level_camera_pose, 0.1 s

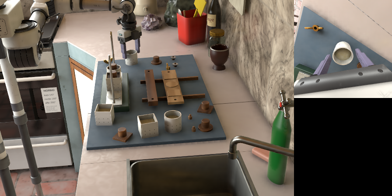R -112 704 1750, 0 100 0, 67 0 74, 77. Base. Camera 767, -3 48 88, 100 6 0
R472676687500600500567500574077 B500500500

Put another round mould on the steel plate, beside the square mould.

R472677687500600500567500574077
